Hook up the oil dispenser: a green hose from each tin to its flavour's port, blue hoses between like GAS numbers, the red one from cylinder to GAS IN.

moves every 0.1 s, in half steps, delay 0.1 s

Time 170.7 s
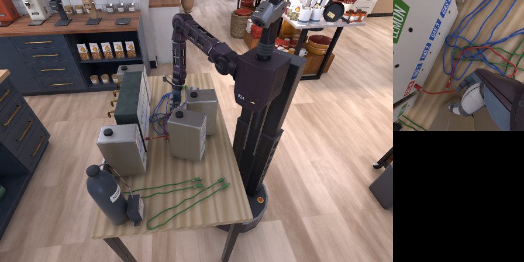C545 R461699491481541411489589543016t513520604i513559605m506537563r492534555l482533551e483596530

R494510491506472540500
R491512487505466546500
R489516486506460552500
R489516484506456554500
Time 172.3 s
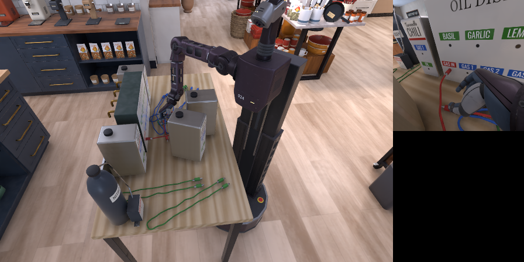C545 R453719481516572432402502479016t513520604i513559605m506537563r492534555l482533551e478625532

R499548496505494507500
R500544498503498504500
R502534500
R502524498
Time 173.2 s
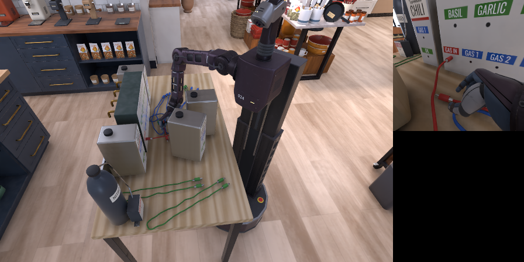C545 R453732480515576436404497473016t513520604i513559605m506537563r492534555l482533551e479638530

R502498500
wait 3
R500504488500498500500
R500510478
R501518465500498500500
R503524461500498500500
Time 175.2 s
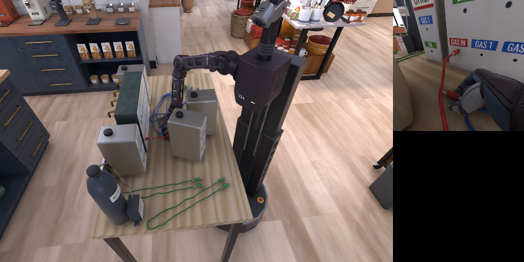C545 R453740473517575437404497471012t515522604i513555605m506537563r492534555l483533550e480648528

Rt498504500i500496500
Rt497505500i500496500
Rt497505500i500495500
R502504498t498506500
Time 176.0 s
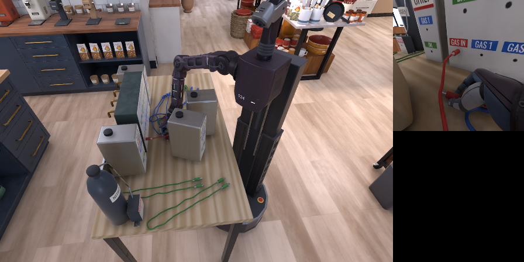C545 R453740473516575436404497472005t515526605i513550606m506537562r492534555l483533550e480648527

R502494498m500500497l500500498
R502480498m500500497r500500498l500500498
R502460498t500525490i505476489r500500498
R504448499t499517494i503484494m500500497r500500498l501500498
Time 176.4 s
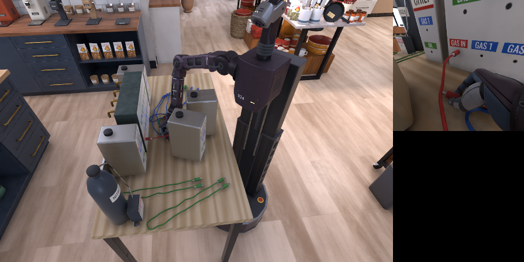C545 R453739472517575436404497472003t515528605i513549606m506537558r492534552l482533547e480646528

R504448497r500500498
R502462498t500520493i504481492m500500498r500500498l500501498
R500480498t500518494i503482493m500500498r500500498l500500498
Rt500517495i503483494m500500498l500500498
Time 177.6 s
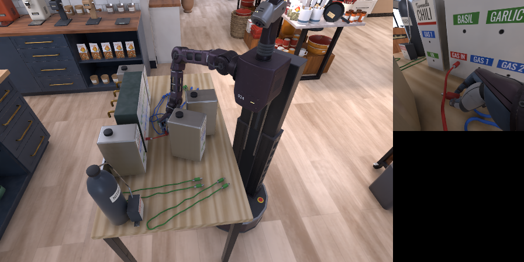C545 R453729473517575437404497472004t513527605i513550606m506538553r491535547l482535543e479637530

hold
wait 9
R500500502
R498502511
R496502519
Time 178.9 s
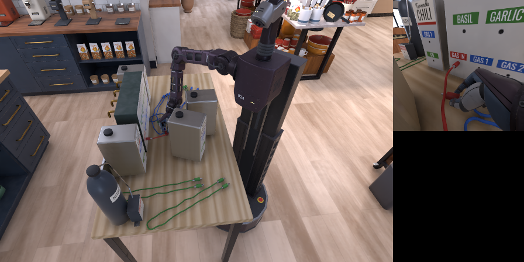C545 R453729473517575437404497472004t513527605i513550606m506538553r491535547l482536543e479637530

R493498526500500498500
R493482528500504492500
R492464524501508485500
R494440511501512475500
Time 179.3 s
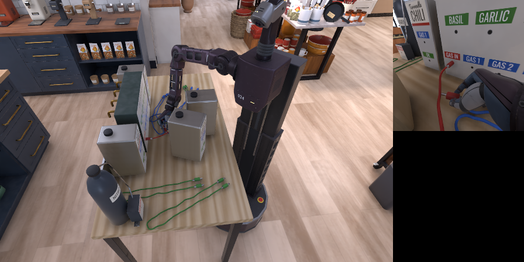C545 R451727479518575436404501473004t513527605i513550606m506538553r491535547l482536543e478635531

R493422497500516467500
R493408487497520462500t502519493i504481492r500501500
R492402479494520460500t502522492i504478491
R493404475493518463500t503525490i503475489
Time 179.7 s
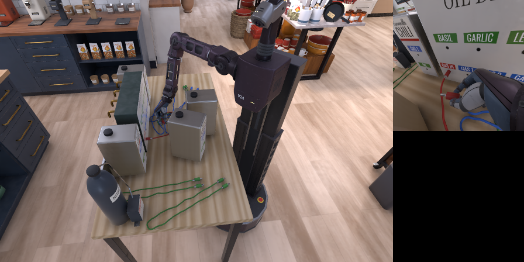C545 R449711478527569433404523485004t512528605i519550606m506538553r491536547l482536543e478618532

R493404473491518465500t505527488i498474487
R493406473486520468500t508529487i503470484
R492406471482522469500t508532484i506467481
R492410467479522467500
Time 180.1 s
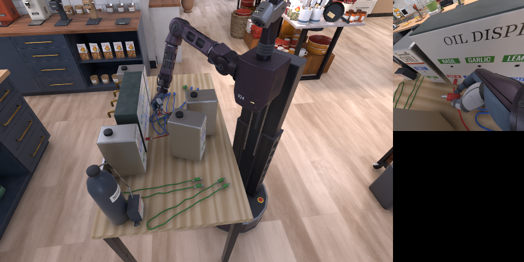C545 R448691473532556424410544495003t509528605i514550606m506538553r492536547l482536543e479601529

R489412463478522468500t507532484
R487414456476522468500
R485418452474522470500
R487426452473518475500t507529487i506470484
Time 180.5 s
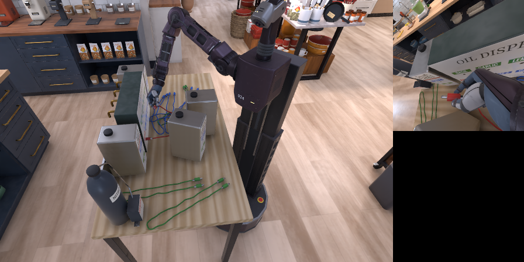C545 R445673465529537412422562500003t508529604i514550606m506538553r492536547l482536543e479586519

R487436456475516478500t507531485i506467481
R489452465481512483500
R494468477488508490500
R498484488493504495500t508528488i505470484
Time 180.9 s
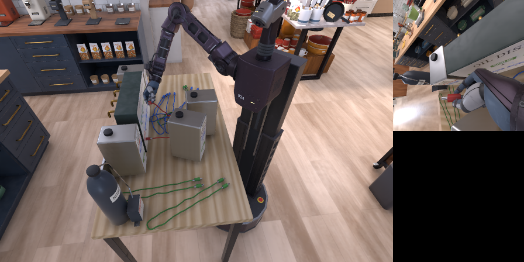C545 R442660457524519405431572497002t506529604i514549606m506538553r492536547l482536543e480580514

Rt509520493i503478490r500500499
R502498498t510515496i502484493
hold
hold
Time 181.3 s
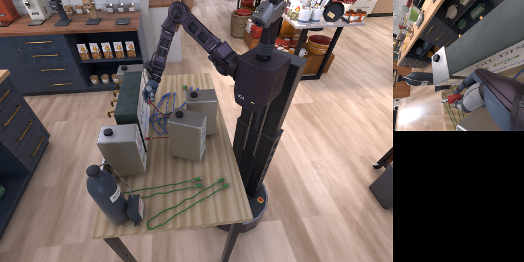C545 R441659456523516404432573496003t505528604i515548606m506538553r492536547l482536542e481579514

hold
hold
hold
hold
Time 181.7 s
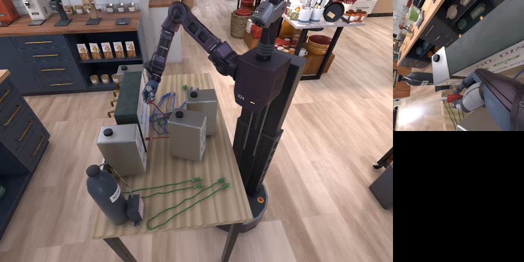C545 R442659456523516404432573496004t507527605i515549606m506538553r492536546l482536542e481579514

hold
hold
B501502502
B503510506
B507520512
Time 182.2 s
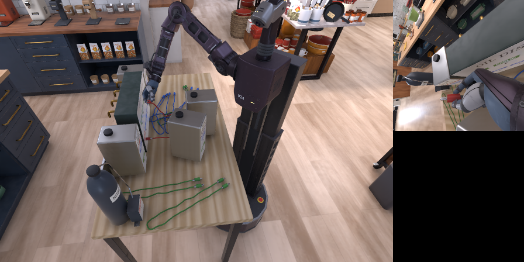C545 R442659456523516404432573496004t507527605i515549606m506538553r492536546l482536542e481579514

B510531519
B513541526
B515550531
B517555535
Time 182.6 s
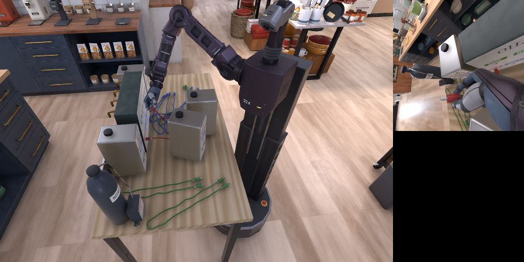C545 R449659438528516406432573492004t507527605i515549606m506538553r492536546l482536542e485579497

B518560538
B520563540
B520564540
B519563539
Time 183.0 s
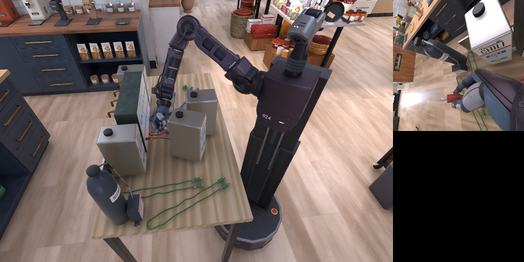C545 R466659400539516409434573485004t507527605i515549606m506538553r492536546l482536542e495579464

B518560537
B517555535
Rt507519494i501482493 B515548531
Rt507518495i501484494 B512540526
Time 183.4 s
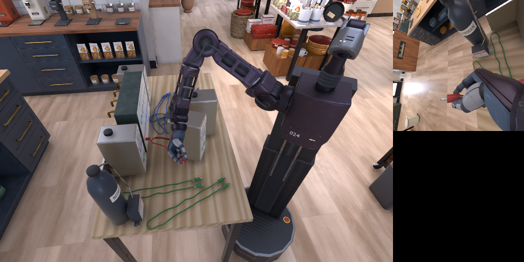C545 R488659365549517414436573478004t507527605i515549606m506538553r492536546l482536542e509579432

B510531520
Rt507518494i502483493 B507520513
B503509506
hold
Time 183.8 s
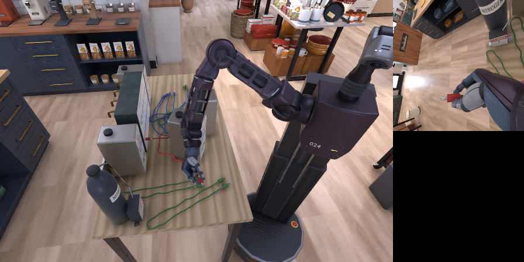C545 R502659346554517417437573474003t507528605i515550606m506538553r492536546l482536542e519580415

hold
hold
hold
hold
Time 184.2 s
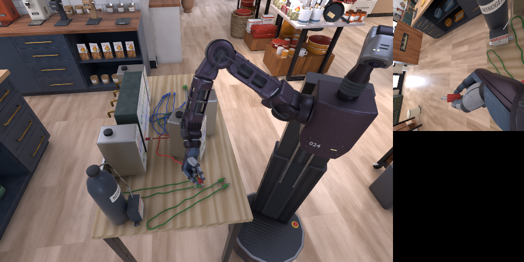C545 R501659347554516417437573473004t507528605i514550606m506538553r492536546l482536542e519579414

hold
hold
hold
hold
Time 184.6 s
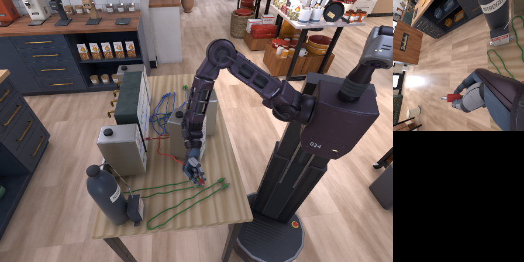C545 R502659346554517418437573473004t507528605i514550606m506538553r492536546l482536542e519579414

hold
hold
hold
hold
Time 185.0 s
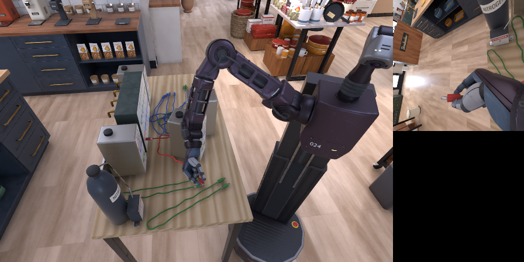C545 R502659346554517418437573473004t507528605i514550606m506538553r492536546l482536542e519579414

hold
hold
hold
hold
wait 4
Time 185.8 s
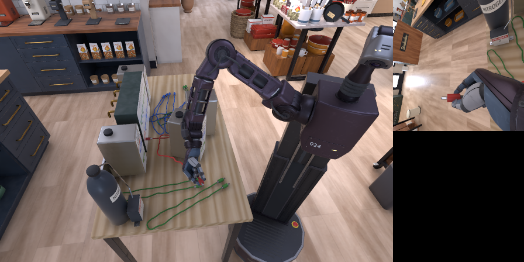C545 R502659346554517418437573473004t507528605i514550606m506538553r492536546l482536542e519579414

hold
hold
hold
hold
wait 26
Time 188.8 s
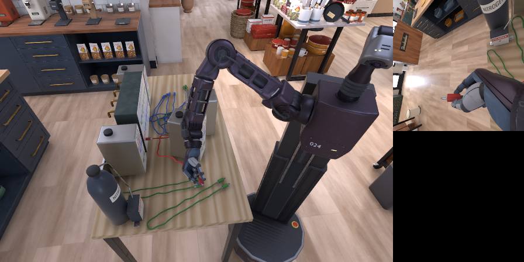C545 R502659346554517418437573473004t508528605i514550606m506538553r492536546l482536542e519579414

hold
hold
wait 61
R498506500498502500500
R494514501496506499500
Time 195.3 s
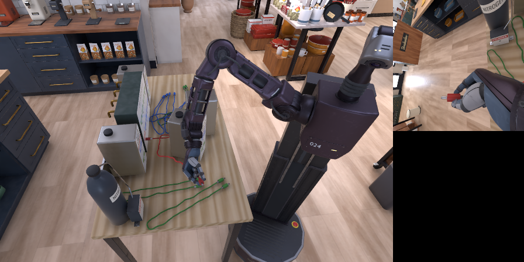C545 R502659346554516418437573473004t508528605i514550606m506538553r492536546l482536542e519579414

R487524505494512499500
R481532508491516498500
R475542509489522498500
R471554510487526496500
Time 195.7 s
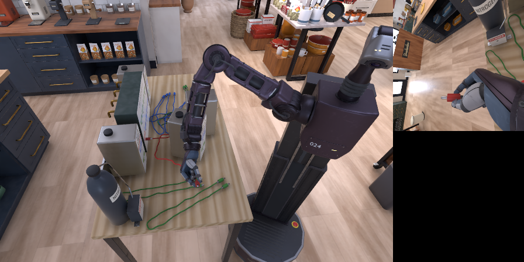C545 R498664348547511412436573475004t508528605i514550606m506538553r492536546l482536542e516586419

R463566511485530497500t506520493i502480492
R458574514485534495500t507523492i503477491
R454580515489538494500t507525490i502475488
R454582513492540491500t508526489i498474487
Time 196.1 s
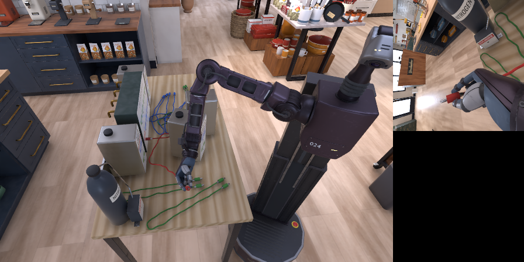C545 R489678350527501404434573482001t506530604i519548607m506538553r492536546l482536542e512603426

R454580513496540489500t510528487i502470483
R456576513497540486500t512531485i505468481
R460568512501536484500
R463558511501530484500t515531486
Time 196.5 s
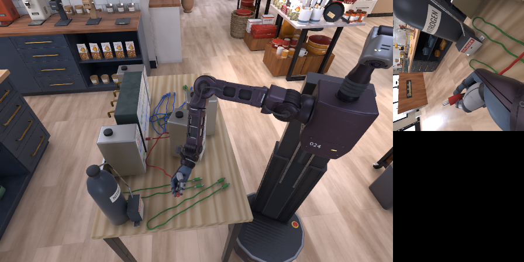C545 R479694353501497400437578497000t500531603i515547606m506538553r492536546l482536542e510620428

R469546508503524485500t520530486i505473484
R477536506504520487500t521525490
R484526503504516489500t508507497i500502503
R490518502503510493500t507508496i500501502
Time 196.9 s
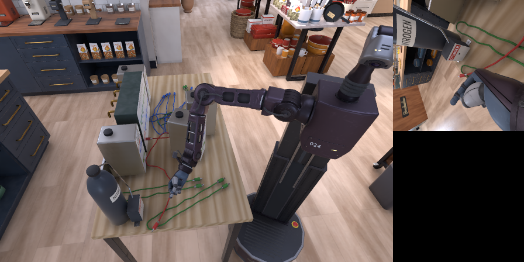C545 R472703355485499401446584507000t508550596i519521592m506539552r492536546l482536542e510629428

R496508501t505486509i496520513m499497510r500498509l501497508
R500502500500502500500t503484508
R502498500500502500500
Rt505497501i499505502l500500502
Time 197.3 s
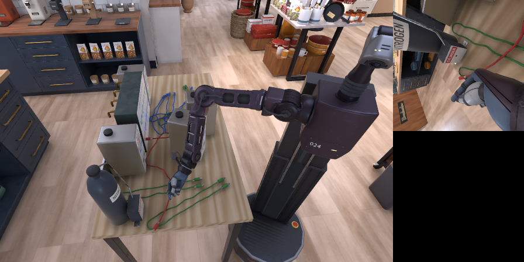C545 R471705355481500402448585510000t508543602i516532601m505537560r492534554l482533549e510631428

Rt505496502i499505503m501500499r500500499l500501499
Rm501500497r500500497l500500498
Rl500500498
Rt505495503i499509503m500500499r500500499l500500499
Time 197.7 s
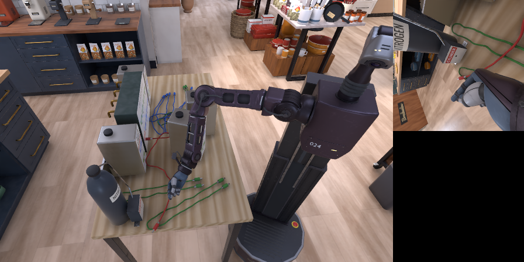C545 R471705355481500402448585510000t507542602i516533602m506537560r492534553l482533549e510631428

Rm500500501r500500501
Rt505495502i499509503m500500502r500500502l500500501
Rm500500502r500500502
Rm500500502l500500502
Ri500508503r500500501
Rt505497502
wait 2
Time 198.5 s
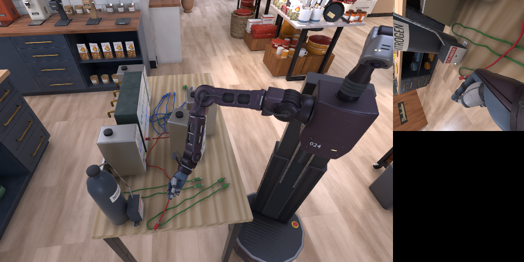C545 R471705355481500402448585510000t507539603i516536603m506537562r492534555l482533550e510631428

Rt504497501
Ri500505502
hold
Rt503496501
hold
Ri501505502
Rt503498501
Ri501504502
hold
Rt503499501i501502501m500500499r500500499l500500499
Rt503501500i501500500m500500498r500500498l501500498
R502496500t503500500i501501500
R502490500t502492501i500508502m500499500r500500499
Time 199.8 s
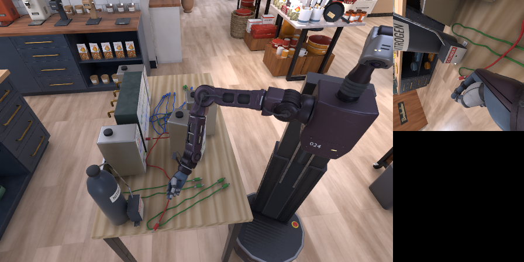C545 R471705355481500402448585510000t508540603i517538604m506537561r492534554l482533549e510631428

R504484497t501482502i498518503m500500502r500500501l500500501
R504478497t501479501i498521502r500500502
R502472498t502484501
R502468500i498508499l500500501
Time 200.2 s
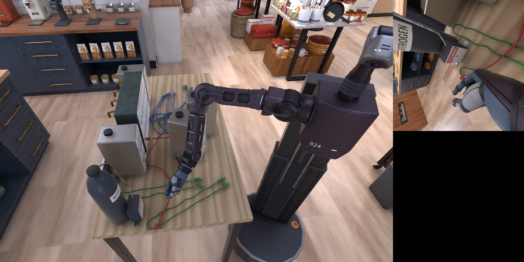C545 R471702355481500402448585510005t509527604i517552606m506537562r492534554l482533549e510628428

R502468500t502498501
R504470497i498501500
R502472498
R502478498
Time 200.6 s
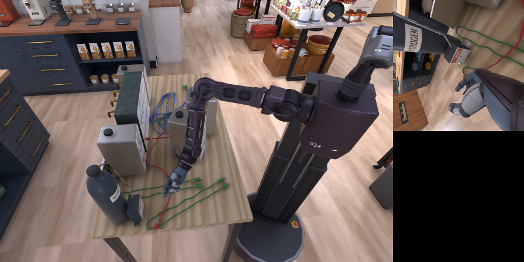C545 R471696355481500402448585510016t511519604i514559605m506537562r492534555l482533550e510622428

R502486498t501500500i499499500
R504492497
hold
hold
